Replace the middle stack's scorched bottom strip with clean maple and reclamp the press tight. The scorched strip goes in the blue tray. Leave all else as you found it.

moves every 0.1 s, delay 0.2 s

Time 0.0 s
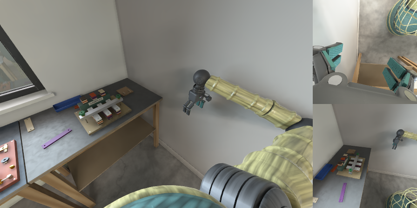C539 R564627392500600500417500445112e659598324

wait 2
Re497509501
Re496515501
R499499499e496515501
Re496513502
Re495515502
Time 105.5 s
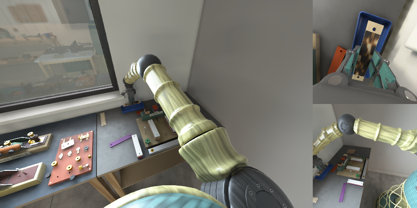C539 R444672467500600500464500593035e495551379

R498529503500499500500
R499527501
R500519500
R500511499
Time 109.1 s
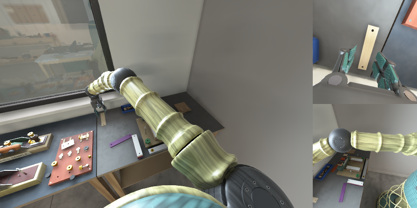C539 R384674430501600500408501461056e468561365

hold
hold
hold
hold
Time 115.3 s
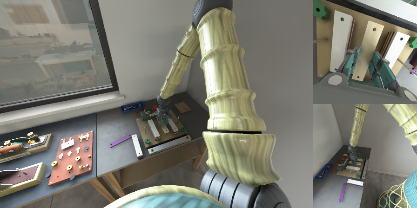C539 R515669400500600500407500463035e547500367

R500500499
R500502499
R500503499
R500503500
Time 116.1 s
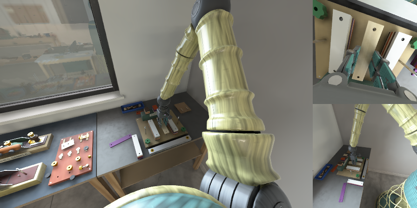C539 R515671399500600500407500463035e546501368

hold
hold
R500499499
hold
R500502499
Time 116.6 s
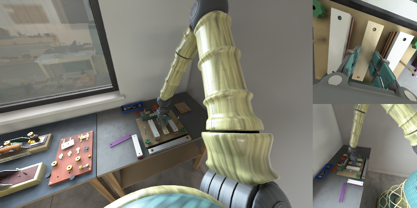C539 R515672399500600500407500463035e545502369

R500507500
R500512500
R500517500
R500518500
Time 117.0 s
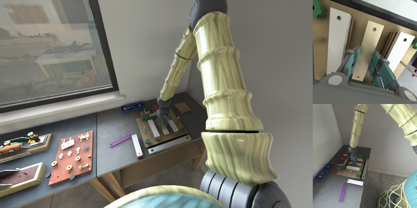C539 R515673400500600500407500463035e545503369

R499517499
R499512499
R500507499
R500503499
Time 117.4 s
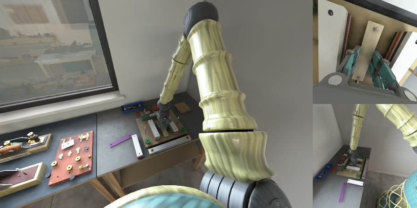C539 R515681399500600500407500463035e541509373

hold
hold
R500500500
hold
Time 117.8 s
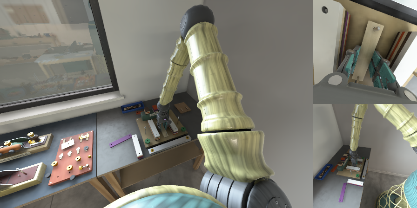C539 R515683399500600500407500463035e539510374

hold
hold
R500500499500500500513
hold
hold
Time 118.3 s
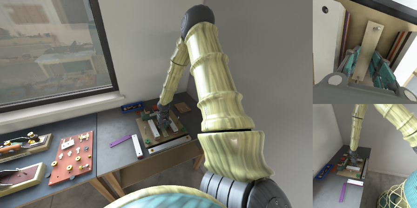C539 R515683399500600500407500463035e539510374

hold
R499497500
R499492500
R499482500
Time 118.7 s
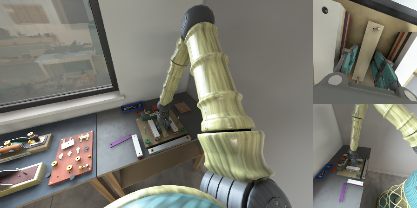C539 R515683399500600500407500463048e539510374

R500469499
R498461498500500500504
R494460495
R486465488
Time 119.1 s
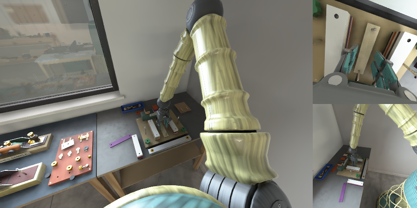C539 R515673399500600500407500463048e543504370

R474473479e489477482
R464481471
R460488467
R458493465
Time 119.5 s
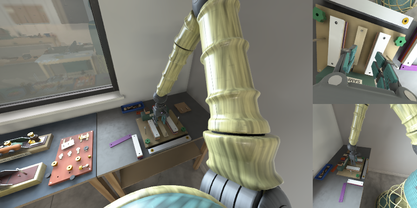C539 R507660393500600500407500463052e544493361

R458498465
R458502466
R459506466
R460510467e456505488
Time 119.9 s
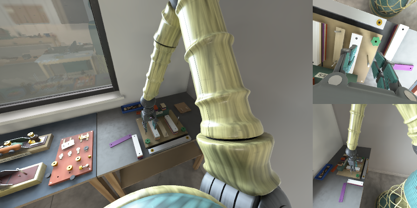C539 R489657378500600500407501463052e525487354

R463515468
R468519473
R479522482
R489519491
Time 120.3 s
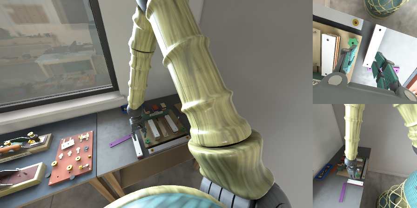C539 R473662364501600500407501463052e504488348

R496513496
R500506499
hold
hold
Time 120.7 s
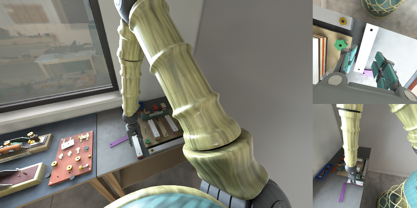C539 R468670360500600500407500463052e492494347

hold
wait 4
R500500500
hold
hold
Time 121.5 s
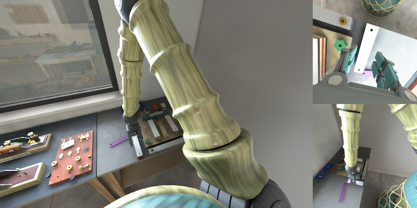C539 R468670360500600500407500463052e492495347

R501506500
R501514501
R501524501
R501530500
R501530500
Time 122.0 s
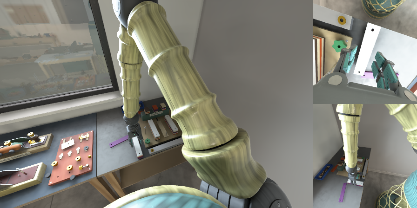C539 R469674361500600500407500463052e490497348

R500525500
R500516499
R500508499
hold
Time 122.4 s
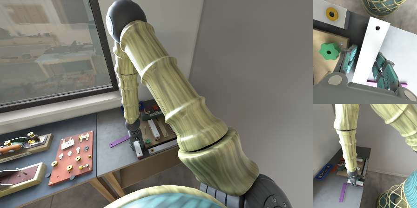C539 R469686361500600500407500463052e482508352

hold
R500500500500499500473
R500500500
R500500499500500500500
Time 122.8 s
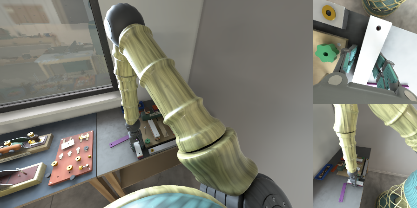C539 R469687361500600500407500463052e480510352

hold
hold
R500499500
hold
hold
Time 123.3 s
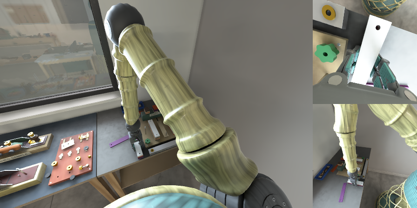C539 R469687361500600500407500462035e480510352

hold
R500494500
R500488500
R500477500
R501467500
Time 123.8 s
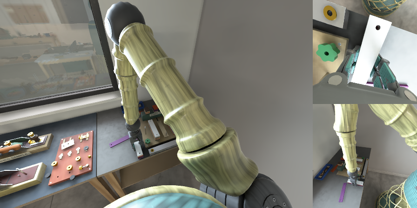C539 R469686361500600500407500463035e481509352

R505458504
R510454508e546463495
R517456515e554467499
R524461520e557473502
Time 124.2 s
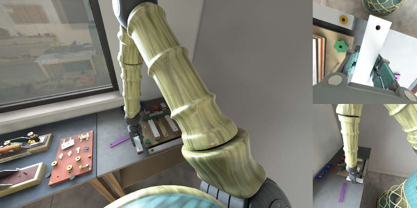C539 R471671362500600500407500462035e490498349

R530470525e557481506
R534477529e555488508
R537486531e550496510
R538493532e545501511
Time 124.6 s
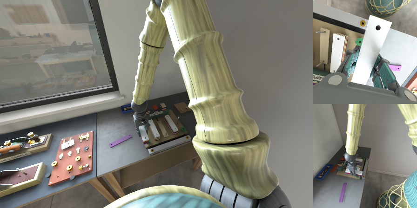C539 R481656371500600500407500462035e514486349

R539500533e540507513
R538505533e537510515
R537511531e532515516
R535516530501501499500e527518517
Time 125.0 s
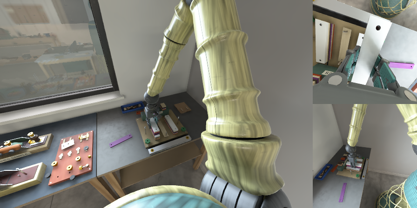C539 R498654385500600499407499462035e535486354

R530522526e518521518
R523525520e509522518
R514523512e500518514
R506518505e494513510
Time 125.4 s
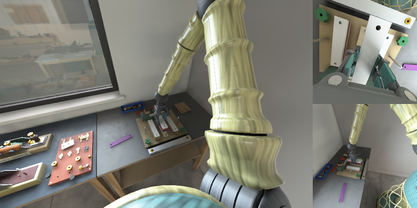C539 R512662397500600500407500463035e548493362

R501510501e492508506
R499505499500500500500e495504503
hold
hold
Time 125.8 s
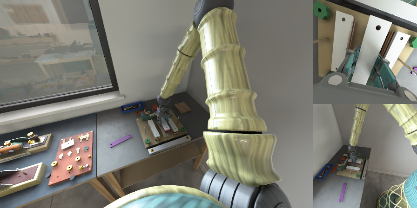C539 R515669400500600500407500463035e547500367

hold
R499499499
R498500498
R498501498
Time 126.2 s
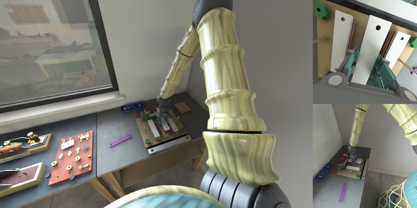C539 R515669400500600500407500463035e547500367

R499502499
R500503500
R500503500
R499503499
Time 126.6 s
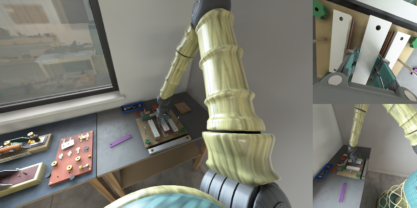C539 R514670400500600500407500463035e546501368

R499503499
hold
R499500500
hold
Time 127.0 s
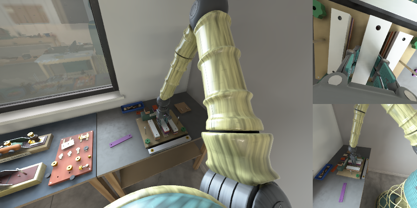C539 R514672399500600500407500463035e545502369

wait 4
R499499499
hold
hold
R499503499
R499507499
R499512499
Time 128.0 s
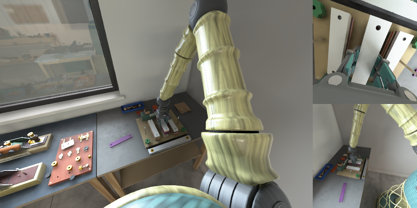C539 R514672400500600500407500463035e545502369

R499515499
R499515499
R499512499
R499506499
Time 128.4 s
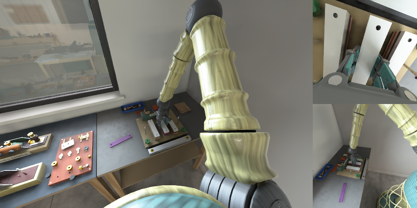C539 R514677399500600500407500463035e542506371

R499502499
R499501499
hold
hold
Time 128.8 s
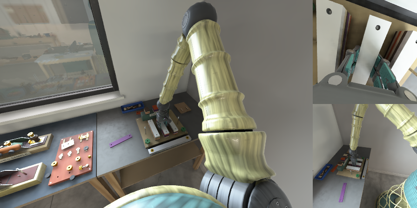C539 R514680400500600500407500463035e540508373

R499499500
hold
hold
hold
hold
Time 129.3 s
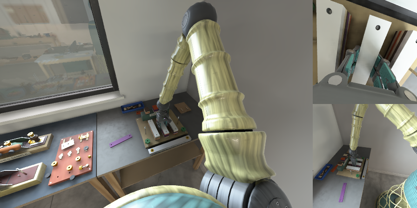C539 R514680400500600500407500463035e540508372

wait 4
R500499499500500500513
hold
hold
hold
R499498500
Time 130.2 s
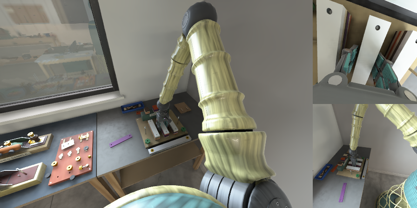C539 R514680400500600500407500463049e540508373

R499494499
R500484499
R500472499
R500468498500498500508
R501472496500495500500
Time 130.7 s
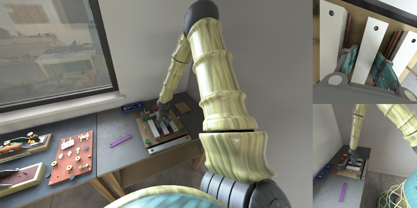C539 R514677399500600500407500463048e542506371

R504479488500485500500
R508484477500471500500e524486488
R511489467500459500500
R513492462500452500500
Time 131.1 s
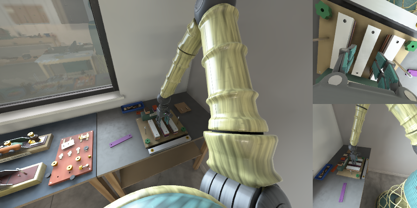C539 R515665397500600500411500454056e549497365

R513496460499450500500e521493492
R513500460499450500500e517495494
R513504461500450500500e506497496
R513508463500452500500e490498499
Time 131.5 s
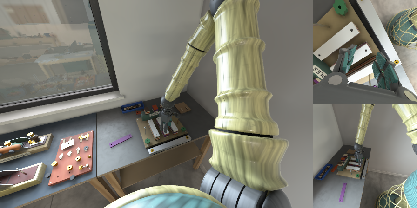C539 R520662382500600500460500408056e558492360

R510512470500462499500e477501503
R505514481500476499500
R502513490499488500500
R502509496500496500500
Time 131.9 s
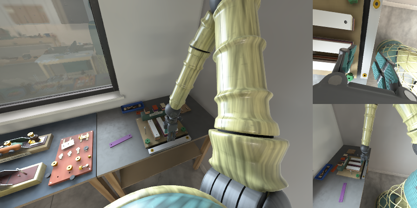C539 R526665367500600500526500404056e554491360

R502505499500499500500
hold
hold
R498499499
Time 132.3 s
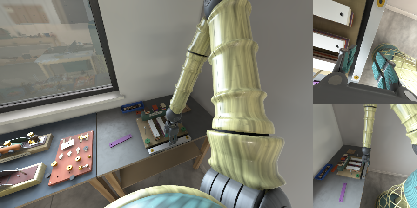C539 R526669364500600500537500407056e552494362

hold
hold
hold
R501506501500500500491
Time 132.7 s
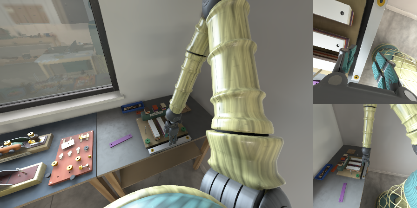C539 R527669364500600500537500407056e552494362

R504513501
R505523502500501500500
R505530502
R503531501
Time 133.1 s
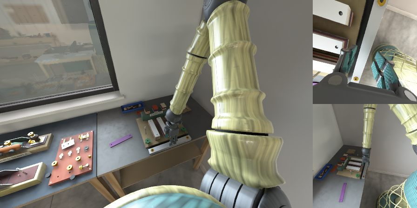C539 R528672365500600500537500407047e556497365

R500525500
R499515499
R500507499
R499502499
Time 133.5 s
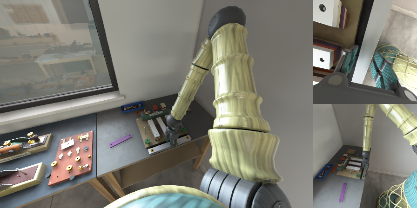C539 R528684365500600500536500407047e565512373

hold
hold
R500500500500500500478
hold
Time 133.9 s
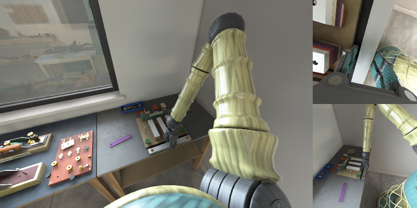C539 R528686365500600500536500407047e567515375

hold
hold
hold
hold
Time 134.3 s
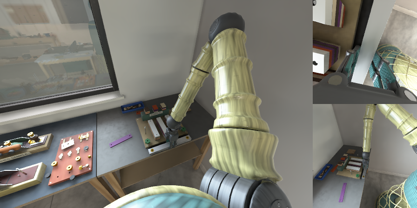C539 R529686365500600500536500407036e567515375

R500494500
R500488500
R499477499
R498467499
R497460502
R495461507e460456472
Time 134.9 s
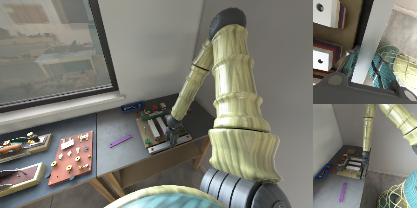C539 R528682365499600500536500407036e565510371

R493466514e488470477
R493472519e516485484
R492476524e536496489
R490478525e544504493
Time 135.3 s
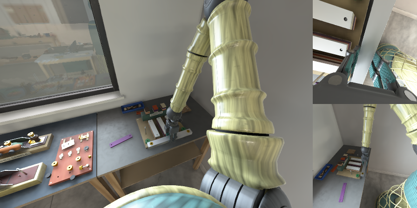C539 R528668369500600500536500407036e555494362

R488480526e539508497
R487482528e530509499
R487484530e522511501
R487487530e516511503
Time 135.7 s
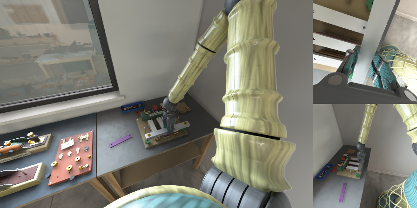C539 R523660379501600499536499407036e569493359

R487490530e509512506
R487493529e505512508
R490499522
R494505514
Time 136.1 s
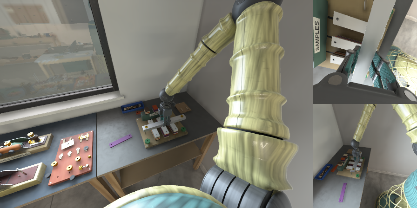C539 R518655392500600499536499407036e576497361

R497506506
R499502501
hold
R499496498
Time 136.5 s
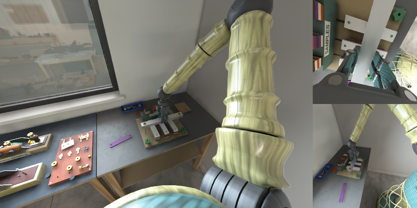C539 R515658399500600499536500407036e575502364

hold
hold
hold
R500497499500499500500
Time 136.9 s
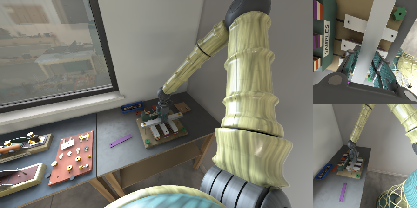C539 R515659400500600500536500407036e574502365

hold
R499498498
R499500499
R499501499
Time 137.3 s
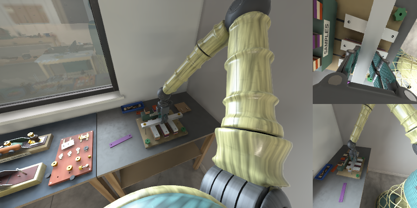C539 R515659400500600500537500407036e574502365

R500502499
R500501499
hold
hold
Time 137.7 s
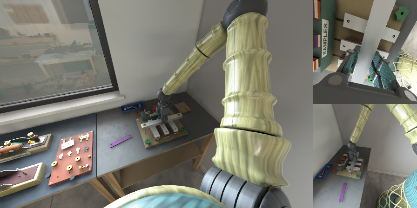C539 R515661399500600500537500407036e573503366

hold
hold
R499500499
R499504499
R500507499
